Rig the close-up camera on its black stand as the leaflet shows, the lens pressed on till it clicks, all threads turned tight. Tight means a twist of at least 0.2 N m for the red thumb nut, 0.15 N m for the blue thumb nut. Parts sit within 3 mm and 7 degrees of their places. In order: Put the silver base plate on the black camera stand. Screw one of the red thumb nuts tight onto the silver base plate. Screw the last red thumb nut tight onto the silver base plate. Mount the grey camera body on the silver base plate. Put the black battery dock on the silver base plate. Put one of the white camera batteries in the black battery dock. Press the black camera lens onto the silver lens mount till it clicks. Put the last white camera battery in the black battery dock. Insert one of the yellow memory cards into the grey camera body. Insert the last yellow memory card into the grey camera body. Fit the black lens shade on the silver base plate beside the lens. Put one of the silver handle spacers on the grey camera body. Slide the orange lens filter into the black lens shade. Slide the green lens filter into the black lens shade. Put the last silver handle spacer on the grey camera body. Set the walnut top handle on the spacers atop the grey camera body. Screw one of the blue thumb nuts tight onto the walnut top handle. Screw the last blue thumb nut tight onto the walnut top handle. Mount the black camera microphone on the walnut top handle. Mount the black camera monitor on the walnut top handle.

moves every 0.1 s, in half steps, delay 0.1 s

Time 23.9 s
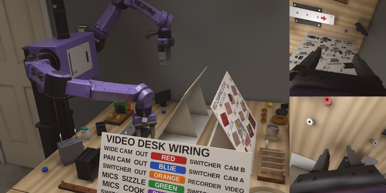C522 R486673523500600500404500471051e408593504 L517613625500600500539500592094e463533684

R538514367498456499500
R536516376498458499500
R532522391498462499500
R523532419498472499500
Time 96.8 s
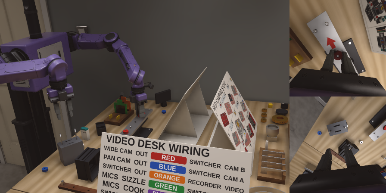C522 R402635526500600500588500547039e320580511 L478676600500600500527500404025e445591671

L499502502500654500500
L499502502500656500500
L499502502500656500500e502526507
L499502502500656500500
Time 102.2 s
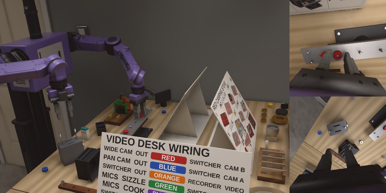C522 R403635526500600500588500547039e320580511 L478675600500600500436500424039e445595673

L500440500
L500442500
L499456502
hold
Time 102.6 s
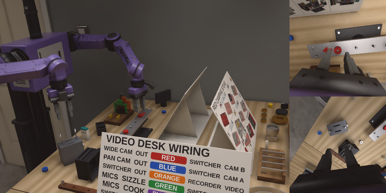C522 R403635526500600500588500547039e320580511 L478666600500600500436500424039e446589675

hold
L500498500
hold
hold
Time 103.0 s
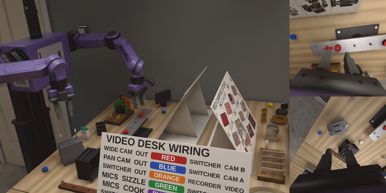C522 R403635526500600500588500547039e320580511 L478662600500600500436500424039e446588675

hold
L497500498499498502500
L491498495496496505500
L480494487494492508500
L469488481490486513500e501492506
L455482473485478519500e501480506
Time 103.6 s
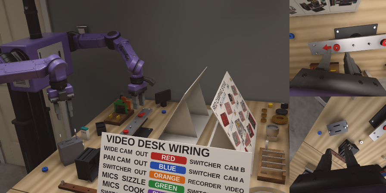C522 R403635526500600500588500547039e320580511 L476662599497600498438497422039e446587675

L445476467482470526500e499468507
L435470462480464532500e499464507
L428462459478456538500e500460510
L423454455478446544500e497454513
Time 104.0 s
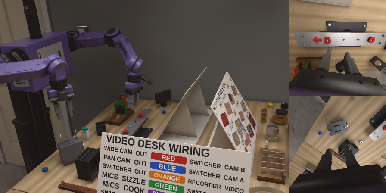C522 R403635526500600500588500547039e320580511 L468659594486598488451483415039e446583676

L423444453479438550500e496450515
L427434451481428556500e493444515
L438426452484418563500e491440518
L454420452487408569500e487436520
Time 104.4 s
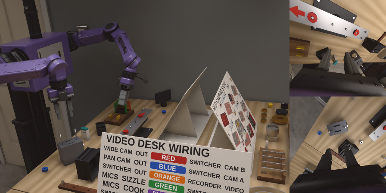C522 R403635526500600500588500547039e320580511 L455650586468590469488464407039e446575678

L477416454489398573500e484434523
L501414460491388577500e482432526
L531416471495380582500e478430531
L561422484498372584500e474430533
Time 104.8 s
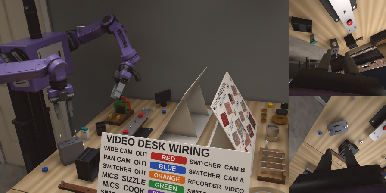C522 R403635526500600500588500547039e320580511 L450637578461572443552467422039e443564682

L590432504498364587500e470432535
L615446528500358588500e466432537
L634460559500354588500e462434539
L644476592497350589500e461436538
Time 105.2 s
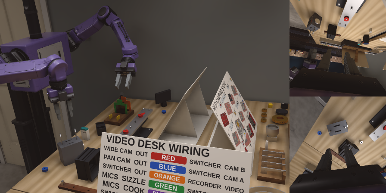C522 R403635526500600500588500547039e320580511 L465624578488556418599513495039e437550689

L649492628496342590500e456438540
L646508667493334591500e455442541
L634522706492326592500e452446542
L608534739488320590500e451450540
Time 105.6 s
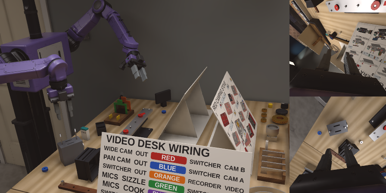C522 R403635526500600500588500547039e320580511 L487622596528558423559553561039e432542694

L569540759484316589500e451454538
L527542762482316582500e450458535
L480540748480322578500e450462532
L440538720481334574500e452468529
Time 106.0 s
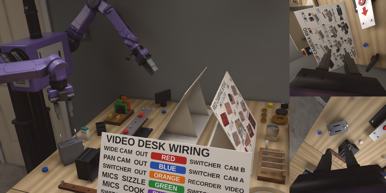C522 R403635526500600500588500547039e320580511 L501628636554577464453562562039e424535702

L413530683480346568500e456472527
L397524645482360562500e462476523
L391516610484376556500e466480521
L395510580486394550500e468486518
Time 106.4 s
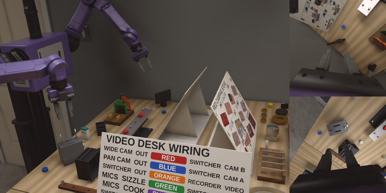C522 R403635526500600500588500547039e320580511 L488634672531595499408530476039e415529708

L407504554487410543500e473488515
L422502535490428535500e480492512
L441498520492446527500e487494507
L461498511495466519500e494496505
